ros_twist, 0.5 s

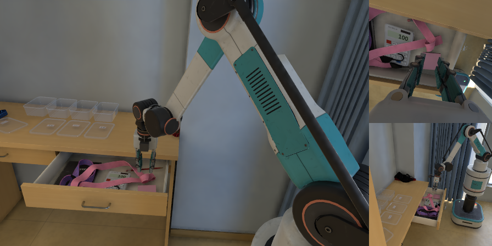R 430 -483 760, 0 -9 -100, -100 0 0, 34. Camera 325 286 1341, -4 -90 -44, -100 0 9

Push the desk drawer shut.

twist: {linear: {x: 0.067, y: 0.192, z: 0.039}, angular: {x: -0.09, y: 0.01, z: -0.17}}
gripper: {position: 0.018}
